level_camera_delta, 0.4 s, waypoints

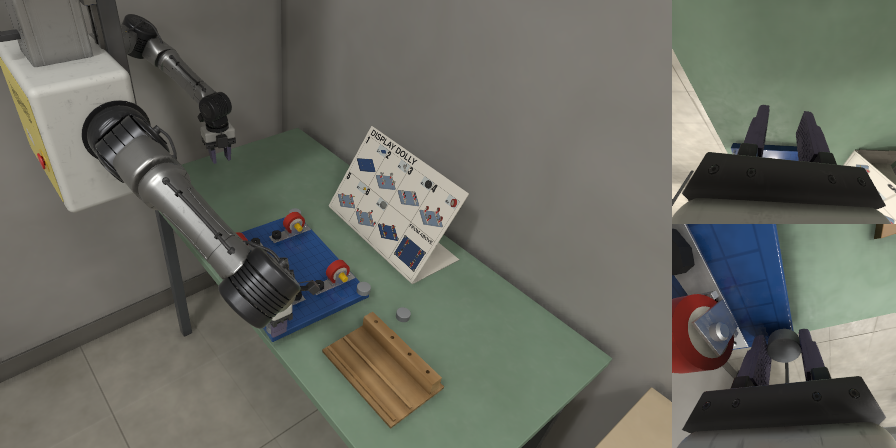R -95 1001 820, 0 100 0, 55 0 -84, 37. L -320 904 1416, 0 100 0, 89 0 46, 36. Base. Camera 1052, 4 63 77, 100 -6 0

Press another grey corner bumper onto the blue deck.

R500504500500500501463 L500500500500500500500 B500500500
